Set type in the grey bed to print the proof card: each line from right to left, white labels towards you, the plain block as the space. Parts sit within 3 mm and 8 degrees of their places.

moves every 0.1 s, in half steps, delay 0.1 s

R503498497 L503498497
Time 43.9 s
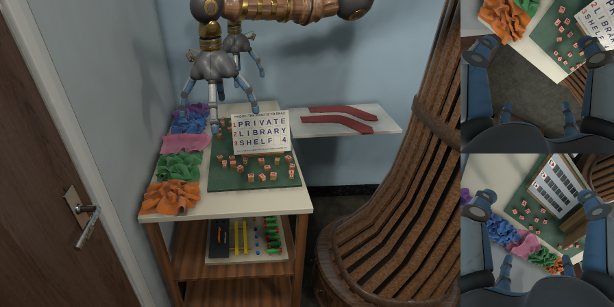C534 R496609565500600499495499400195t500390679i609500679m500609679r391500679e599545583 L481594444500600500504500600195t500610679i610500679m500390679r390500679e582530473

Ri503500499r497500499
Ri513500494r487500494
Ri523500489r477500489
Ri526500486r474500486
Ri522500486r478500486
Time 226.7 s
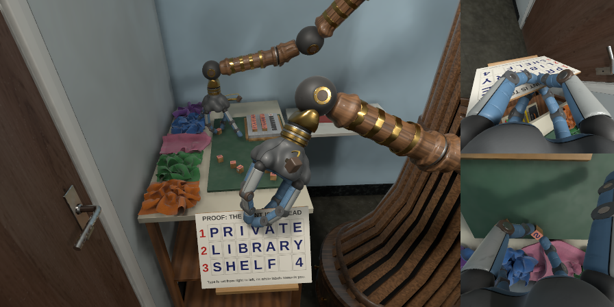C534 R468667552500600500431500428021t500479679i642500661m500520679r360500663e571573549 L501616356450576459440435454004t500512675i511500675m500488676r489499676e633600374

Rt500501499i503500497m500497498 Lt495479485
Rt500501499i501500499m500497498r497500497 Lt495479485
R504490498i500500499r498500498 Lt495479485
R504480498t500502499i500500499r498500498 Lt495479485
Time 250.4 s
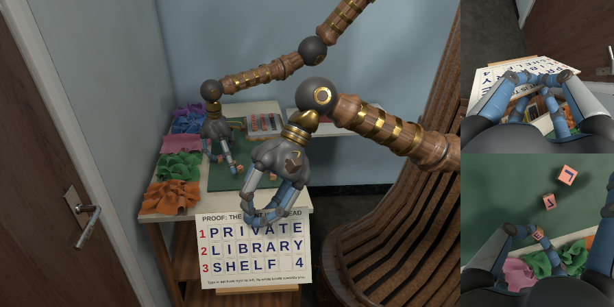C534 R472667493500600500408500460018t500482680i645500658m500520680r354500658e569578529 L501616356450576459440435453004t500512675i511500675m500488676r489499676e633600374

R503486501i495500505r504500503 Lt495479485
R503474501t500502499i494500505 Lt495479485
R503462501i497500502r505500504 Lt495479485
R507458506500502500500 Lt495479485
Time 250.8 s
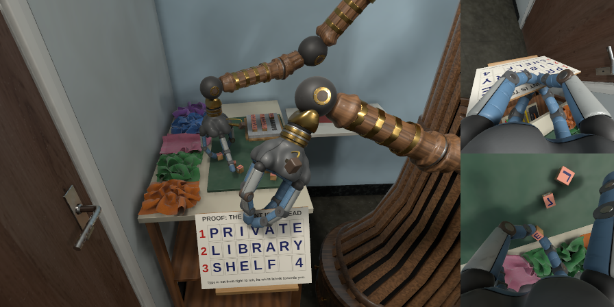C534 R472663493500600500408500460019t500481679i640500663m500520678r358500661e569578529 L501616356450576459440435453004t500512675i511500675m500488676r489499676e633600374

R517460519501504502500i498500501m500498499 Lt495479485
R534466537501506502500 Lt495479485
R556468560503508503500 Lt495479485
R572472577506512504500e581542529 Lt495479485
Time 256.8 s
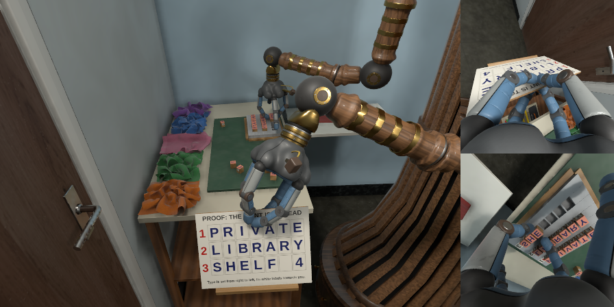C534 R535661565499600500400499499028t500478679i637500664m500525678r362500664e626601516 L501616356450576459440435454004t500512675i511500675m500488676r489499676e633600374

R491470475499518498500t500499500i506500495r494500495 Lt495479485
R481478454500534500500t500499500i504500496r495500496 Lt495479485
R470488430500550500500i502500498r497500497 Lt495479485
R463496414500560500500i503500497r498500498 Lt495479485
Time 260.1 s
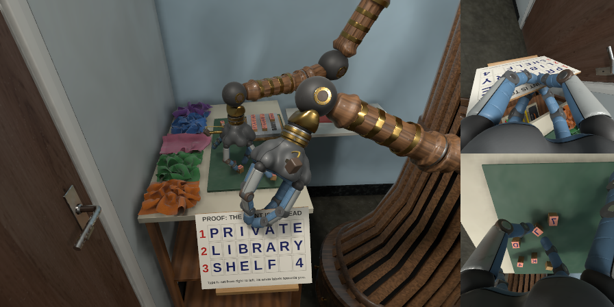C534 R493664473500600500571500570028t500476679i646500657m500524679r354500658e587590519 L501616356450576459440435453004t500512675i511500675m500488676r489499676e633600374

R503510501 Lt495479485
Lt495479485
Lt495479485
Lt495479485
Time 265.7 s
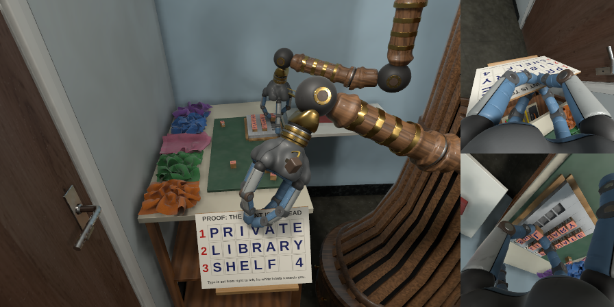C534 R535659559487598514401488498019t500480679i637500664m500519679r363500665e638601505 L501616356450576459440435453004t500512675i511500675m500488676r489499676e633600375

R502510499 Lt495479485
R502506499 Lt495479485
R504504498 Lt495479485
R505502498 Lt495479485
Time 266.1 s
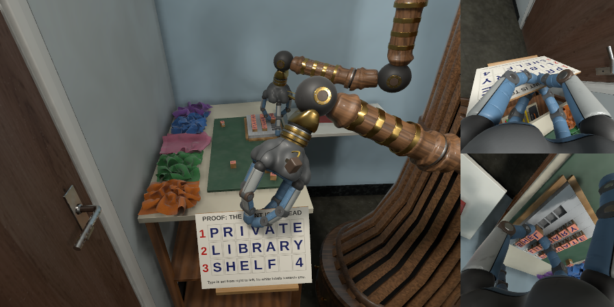C534 R535661559487598514401488498019t500480679i637500664m500519679r363500665e638601505 L501616356450576459440435453004t500512675i511500675m500488676r489499676e633600375

R506500495 Lt495479485
R505498496497500497500 Lt495479485
R501500502491500491500 Lt495479485
R497504508484500485500 Lt495479485
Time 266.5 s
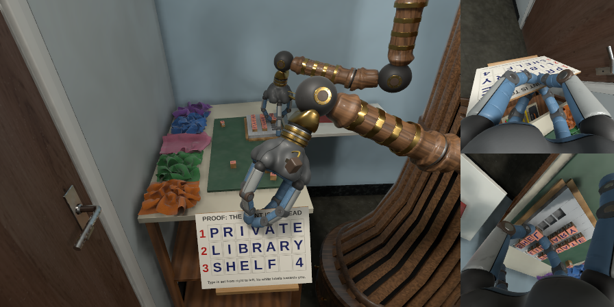C534 R536661558489599513401489498019t500480679i637500664m500519679r363500665e639601505 L502616356450576459440435453004t500512675i511500675m500488676r489499676e633600375

R492506512479500483500 Lt495479485
R492506512482500484500 Lt495479485
R497506508489500490500 Lt495479485
Lt495479485
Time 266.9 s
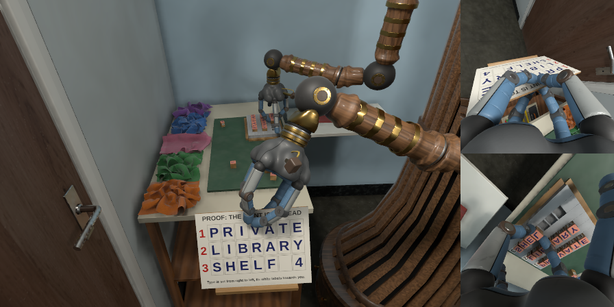C534 R535663559501600500400501499019t500480679i637500664m500519679r363500665e629601513 L501616356450576459439435454004t500512675i511500675m500488676r489499676e633600375

R503500501 Lt495479485
Lt495479485
Lt495479485
Ri500500501m500498499 Lt495479485
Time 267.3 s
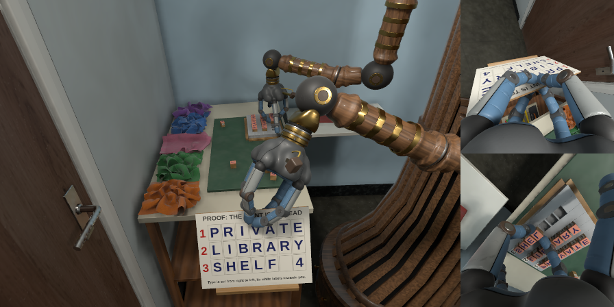C534 R535663559501600499400501499019t500481679i637500664m500519679r363500665e627601515 L502616356450576459440435453004t500512675i511500675m500488676r489499676e633600374

Rt500501500m500499500 Lt495479485
Rt500499500i499500500m500501500 Lt495479485
R502498499 Lt495479485
Rt500498500i498500500m500502500 Lt495479485
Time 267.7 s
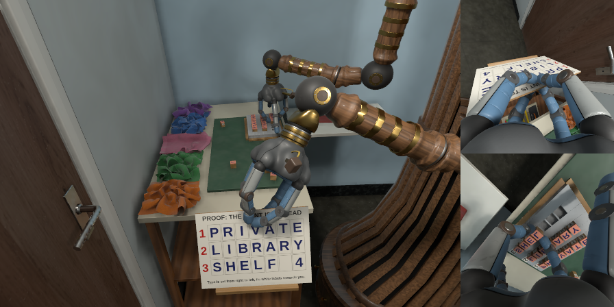C534 R535663559501600499400501499021t500480679i636500666m500520679r363500665e627601515 L501616356450576459440435453004t500512675i511500675m500488676r489499676e633600375

Rt500498500i503500497m500502500 Lt495479485
Rt500497500m500503500 Lt495479485
Rt500498500i506500495 Lt495479485
Lt495479485
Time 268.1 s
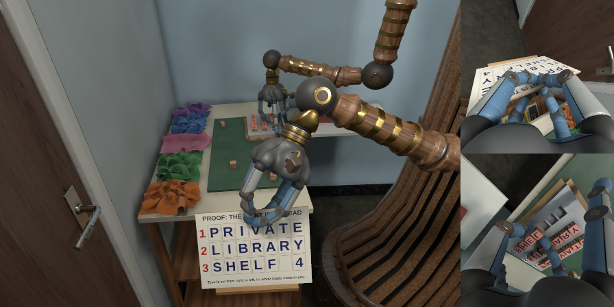C534 R535663559501600499400501499025t500477679i631500670m500522679r363500665e627601515 L501616356450576459440435454004t500512675i511500675m500488676r489499676e633600374

R502494499m500503500 Lt495479485
R502486499 Lt495479485
R502474499i508500493r497500498 Lt495479485
R503466501i511500492r494500496 Lt495479485
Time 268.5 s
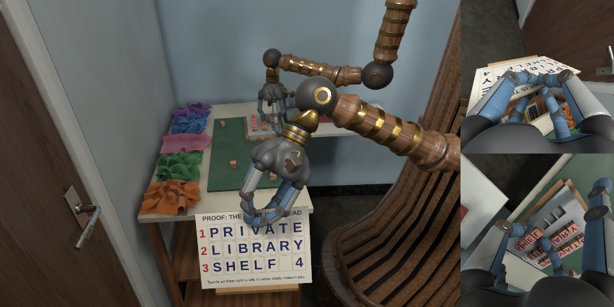C534 R535661559501600499400501499028t500476679i631500670m500524679r363500665e627601515 L501616356450576459440435454004t500512675i511500675m500488676r489499676e633600374

R488466503500508500500i511500491m500499500r493500495 Lt495479485
R466474507499520498500i510500492m500499500r495500496 Lt495479485
R436484514500538500500i508500493r497500497 Lt495479485
R405492519500556500500 Lt495479485
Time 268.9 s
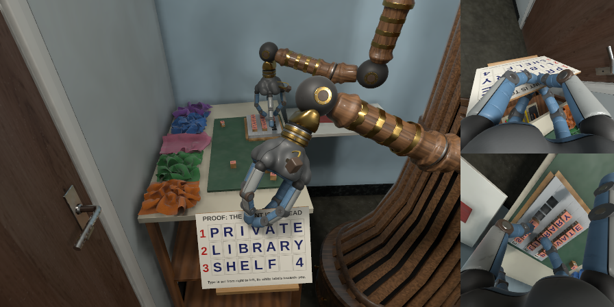C534 R529655560501600499400501510028t500476679i639500664m500524679r356500659e623601517 L502616356450576459440435453004t500512675i511500675m500488676r489499676e633600374

R387496523500564500500 Lt495479485
R383498522501566502500i505500496 Lt495479485
R385502522502566504500 Lt495479485
R386508521502568504500i505500496 Lt495479485
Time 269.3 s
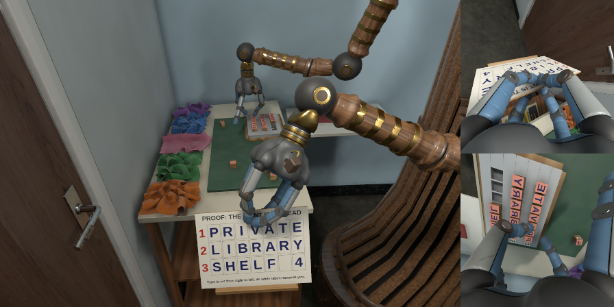C534 R505655565502600499417502555028t500476679i643500660m500524679r355500658e604596529 L501616356450576459439435454004t500512675i511500675m500488676r489499676e633600375

R387512523502566504500i502500498 Lt495479485
R389516522502564504500 Lt495479485
R413516515502550504500i501500499 Lt495479485
R447512509502532504500 Lt495479485
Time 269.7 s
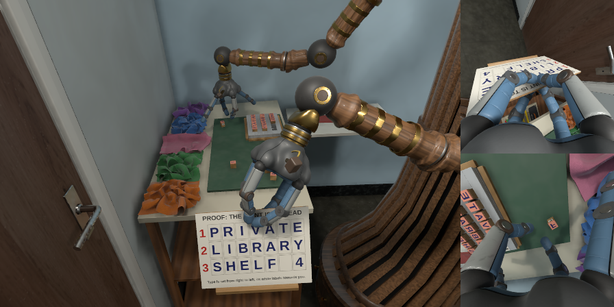C534 R480659570502600500453501588028t500476679i644500660m500524679r354500658e580584537 L501616356450576459440435454004t500512675i511500675m500488676r489499676e633600374

R476508504500518504500i503500497 Lt495479485
R490502502 Lt495479485
Lt495479485
R502500499501500502500 Lt495479485
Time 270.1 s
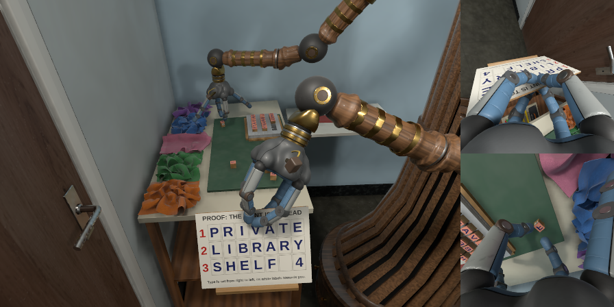C534 R474660571500600499464501593028t500476679i644500660m500524679r354500658e572578538 L502616356450576459440435454004t500512675i511500675m500488676r489499676e633600374

Lt495479485
Lt495479485
Lt495479485
R499504498 Lt495479485
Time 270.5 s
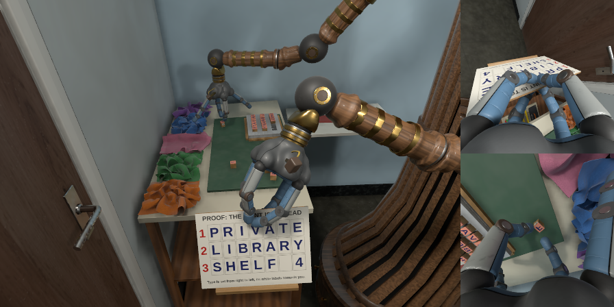C534 R474661571500600500464500593028t500476679i643500660m500524679r354500658e572578538 L501616356450576459440435454004t500512675i511500675m500488676r489499676e633600374

R494514496500498500500 Lt495479485
R493520494 Lt495479485
R497520497 Lt495479485
R502516499501500502500 Lt495479485
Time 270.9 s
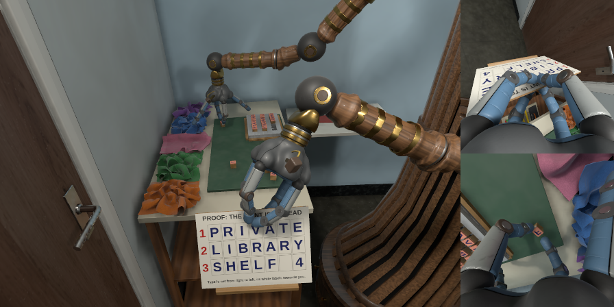C534 R472664570500600499463501593028t500476679i643500660m500524679r354500658e570577538 L501616356450576459440435454004t500512675i511500675m500488676r489499676e633600374

R502512499 Lt495479485
R502506499 Lt495479485
R502500499 Lt495479485
Lt495479485
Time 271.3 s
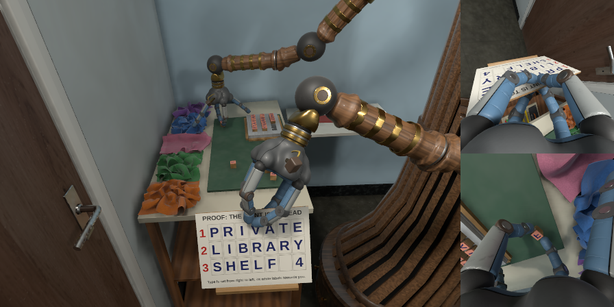C534 R472667570500600500463500593028t500476679i643500660m500524679r354500658e570577538 L502616356450576459440435454004t500512675i511500675m500488676r489499676e633600374

Lt495479485
Lt495479485
Lt495479485
Lt495479485
R502496499 Lt495479485
Lt495479485
Lt495479485
Lt495479485
Lt495479485
Rt500504500i503500498m500497500 Lt495479485
Rt500505500m500495500 Lt495479485
Rt500505500 Lt495479485
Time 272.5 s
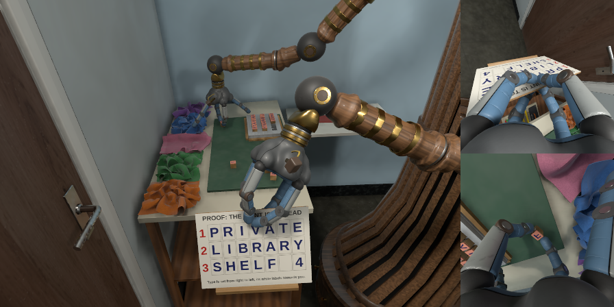C534 R472667570500600500463500593026t500477679i644500660m500523679r354500658e570577538 L501616356450576459440435454004t500512675i511500675m500488676r489499676e633600374

Rt500505500m500495500 Lt495479485
Rt500501499m500498499 Lt495479485
Rt500502498i497500503m500497498r503500503 Lt495479485
R504496498i494500505r506500505 Lt495479485
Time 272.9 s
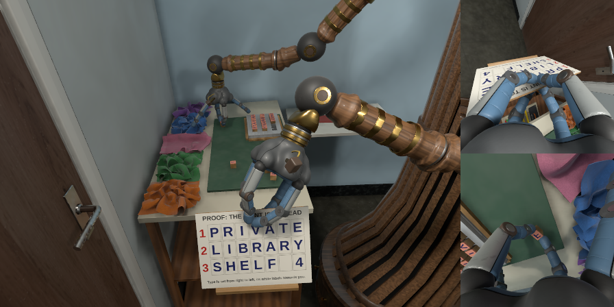C534 R472667570500600500463500593019t500481679i646500658m500520679r354500658e570577538 L501616356450576459440435454004t500512675i511500675m500488676r489499676e633600374

R504486498t500504499i493500506m500496498r507500506 Lt495479485
R502474499t500503499 Lt495479485
R502462499i496500503r503500503e500498509 Lt495479485
R506458499502498499500 Lt495479485
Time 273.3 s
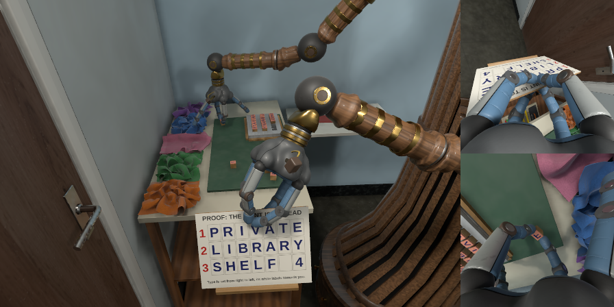C534 R472662570499600500463500593019t500482679i639500664m500520679r361500664e571578538 L501616356450576459440435454004t500512675i511500675m500488676r489499676e633600374

R524460496503488501500 Lt495479485
R544466486503476501500r498500498 Lt495479485
R570470479505464502500 Lt495479485
R588470476506454504500 Lt495479485
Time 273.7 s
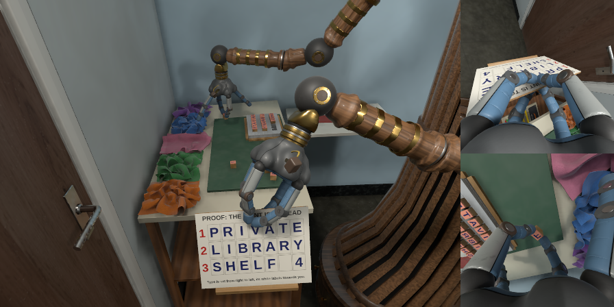C534 R479655569498600502452497587019t500482679i637500665m500520679r362500664e578582537 L501616356450576459439435454004t500512675i511500675m500488676r489499676e633600374

R600482472508448503500r501500501 Lt495479485
R603494471510446502500r503500502 Lt495479485
R605500470511446500500 Lt495479485
R605502470511446500500r501500500 Lt495479485
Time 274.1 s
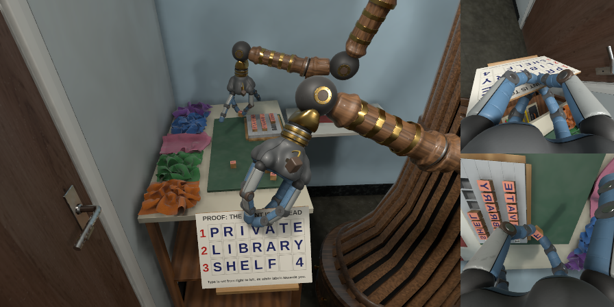C534 R500651563493599507422490562019t500482679i637500665m500520679r362500664e601595529 L502616356450576459440435453004t500512675i511500675m500488676r489499676e633600374

R603502471511444500500r501500500 Lt495479485
R603502471513444499500 Lt495479485
R603510471514448498500 Lt495479485
R598518473514450498500 Lt495479485
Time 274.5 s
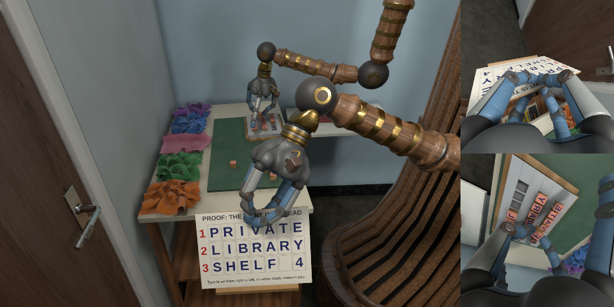C534 R522652557488599512404485524019t500482679i637500665m500520679r364500665e624601516 L501616356450576459440435453004t500512675i511500675m500488676r489499676e633600374

R573518482510462498500 Lt495479485
R543514489505478498500 Lt495479485
R520510495504490498500 Lt495479485
R510504498 Lt495479485
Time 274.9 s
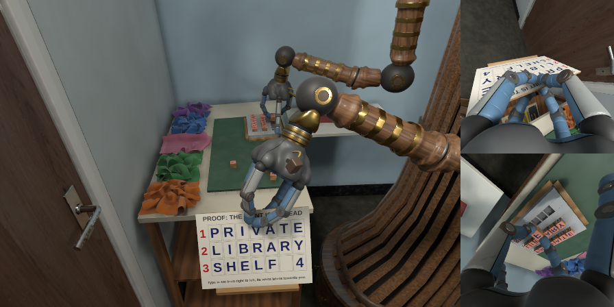C534 R535655553485598515401485498019t500482679i637500665m500520679r364500665e640601505 L502616356450576459440435453004t500512675i511500675m500488676r489499676e633600375

Lt495479485
R503498501499500498500 Lt495479485
Lt495479485
Lt495479485
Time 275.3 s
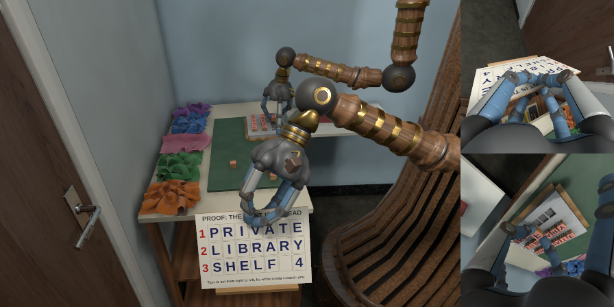C534 R536655553486598515401486498019t500482679i637500665m500520679r364500665e641601504 L501616356450576459440435453004t500512675i511500675m500488676r489499676e633600375

R502500499 Lt495479485
Lt495479485
Lt495479485
Lt495479485
Lt495479485
R503500501 Lt495479485
Lt495479485
Lt495479485
Lt495479485
Lt495479485
R501502502 Lt495479485
R499510503 Lt495479485
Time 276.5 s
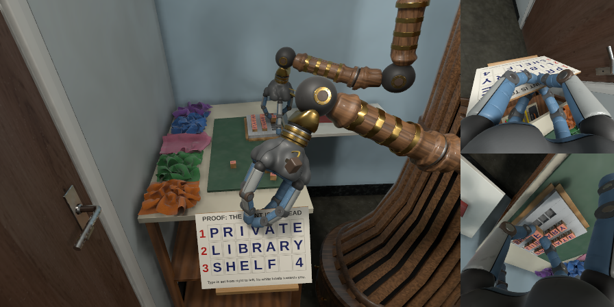C534 R536656553486598515401486498019t500482679i637500665m500520679r364500665e641601504 L501616356450576459440435453004t500512675i511500675m500488676r489499676e633600375

R499518503498498501500 Lt495479485
R501520502 Lt495479485
R503516501500500500500 Lt495479485
R502510499 Lt495479485
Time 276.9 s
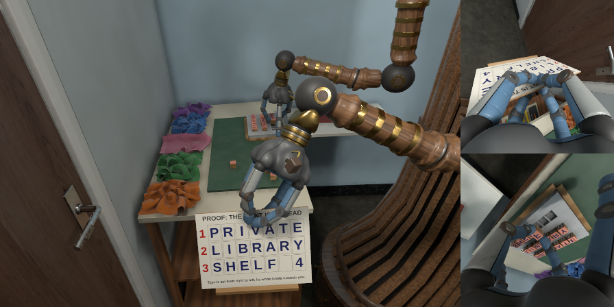C534 R535660553486598514401486497019t500482679i637500665m500520679r364500665e641601504 L501616356450576459440435453004t500512675i511500675m500488676r489499676e633600375

R502508499 Lt495479485
Lt495479485
R505500498 Lt495479485
R506500495 Lt495479485
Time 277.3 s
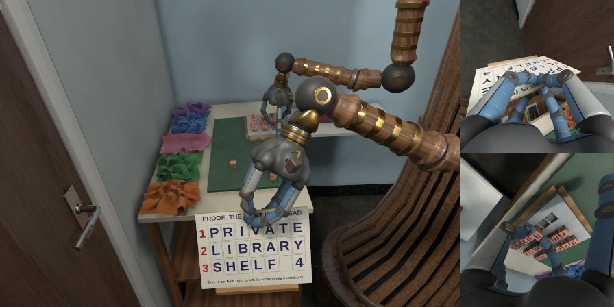C534 R535661553486598515401487497019t500482679i637500665m500520679r364500665e641601504 L501616356450576459440435453004t500512675i511500675m500488676r489499676e633600375

R506500495497500497500 Lt495479485
R503500501490500493500 Lt495479485
R497504508485500487500 Lt495479485
R492506512481500482500 Lt495479485
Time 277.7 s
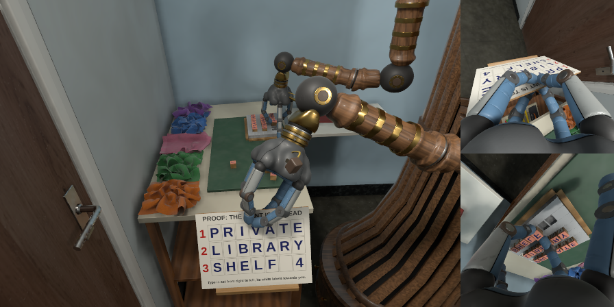C534 R536661553490599510401490498019t500482679i637500665m500520679r364500665e640601505 L502616356450576459440435453004t500512675i511500675m500488676r489499676e633600375

R492506512482500484500 Lt495479485
R495504509489500490500 Lt495479485
R499504503495500494500 Lt495479485
Lt495479485
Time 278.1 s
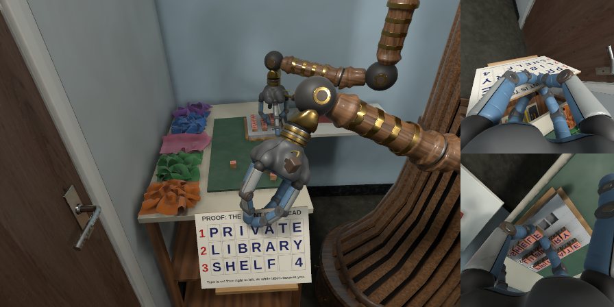C534 R535663554500600500400500498019t500482679i637500665m500520679r364500665e630601512 L501616356450576459439435454004t500512675i511500675m500488676r489499676e633600375

Lt495479485
Lt495479485
Lt495479485
Rt500501499m500498499 Lt495479485
Rt500501500m500499500 Lt495479485
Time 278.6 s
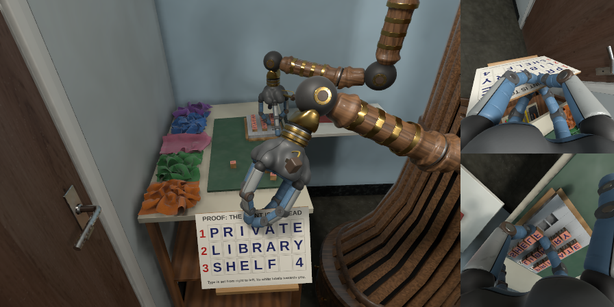C534 R535663554501600499400501498019t500482679i637500665m500520679r364500665e629601513 L502616356450576459440435453004t500512675i511500675m500488676r489499676e633600375

R503498501t500499500m500501500 Lt495479485
Rt500498500m500502500 Lt495479485
Rt500498500m500503500 Lt495479485
Rt500497500m500503500 Lt495479485
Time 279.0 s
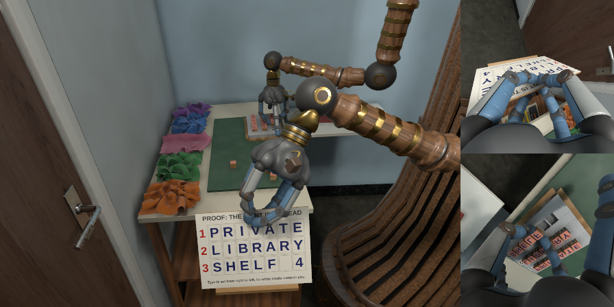C534 R535663554501600499400501498021t500480679i637500665m500521679r364500665e629601513 L501616356450576459440435453004t500512675i511500675m500488676r489499676e633600375

Rm500503500 Lt495479485
Rm500504500 Lt495479485
Lt495479485
Rm500504501 Lt495479485
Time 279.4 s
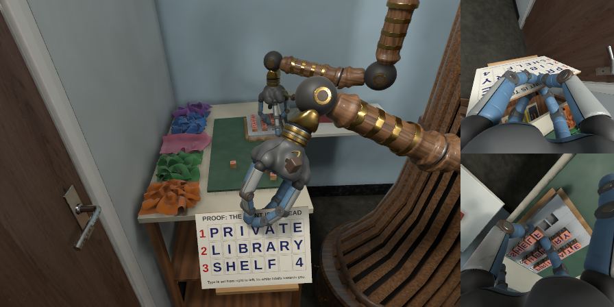C534 R535663554501600499400501498025t500477679i637500665m500522678r364500665e629601513 L502616356450576459440435453004t500512675i511500675m500488676r489499676e633600375

R500496500m500504502 Lt495479485
R500488500m500504502 Lt495479485
R502478499m500504502 Lt495479485
R503468501t500499500i502500499m500501501r498500499 Lt495479485
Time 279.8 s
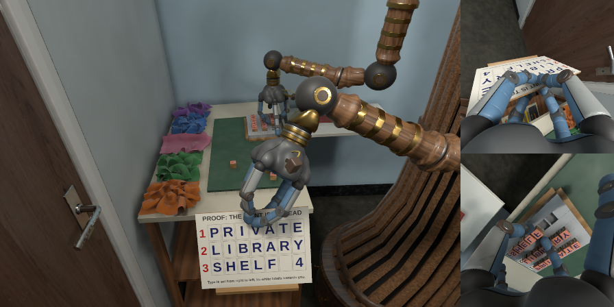C534 R535662554500600499400500498028t500477679i637500665m500525679r364500665e629601513 L501616356450576459440435453004t500512675i511500675m500488676r489499676e633600375

R502466490498496501500i505500496m500498500r494500496 Lt495479485
R500470471498486501500i506500495r493500495 Lt495479485
R499480444500470500500i506500495r494500495 Lt495479485
R493492413500456500500i505500496r496500496 Lt495479485
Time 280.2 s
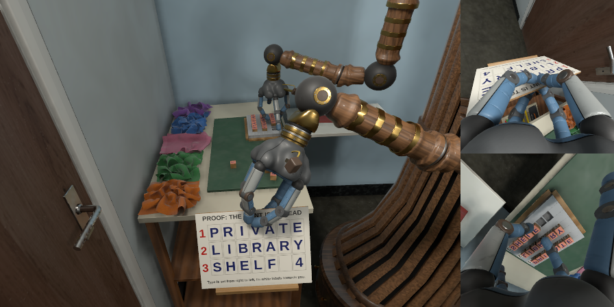C534 R535656551500600499400500494029t500476679i641500662m500525679r359500662e629601513 L501616356450576459440435454004t500512675i511500675m500488676r489499676e633600375

R491498392500446500500 Lt495479485
R493500387500442500500r498500499 Lt495479485
R493500387500442500500 Lt495479485
R491498388498442501500 Lt495479485
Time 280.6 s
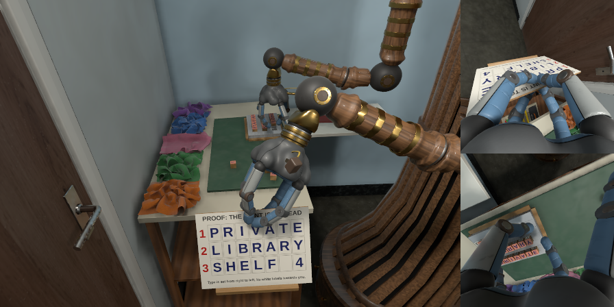C534 R533655530501600499410500456028t500476679i646500658m500524679r355500658e633602509 L501616356450576459440435453004t500512675i511500675m500488676r489499676e633600375

R492502390498444501500 Lt495479485
R492512390498444501500 Lt495479485
R493520391498444501500 Lt495479485
R493522393498444501500 Lt495479485
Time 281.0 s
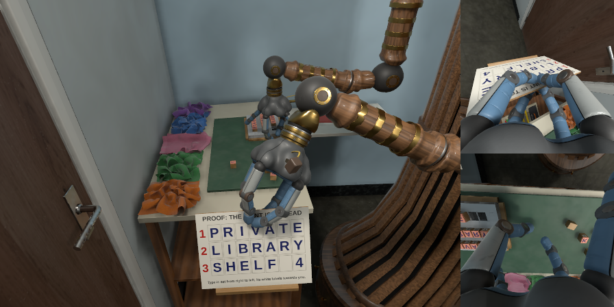C534 R530656505501600500438500422028t500476679i646500658m500524679r354500658e633602508 L501616356450576459440435453004t500512675i511500675m500488676r489499676e633600375

R494520410499454503500 Lt495479485
R497516440499470503500 Lt495479485
R499510470498484501500 Lt495479485
R501504488498492501500 Lt495479485
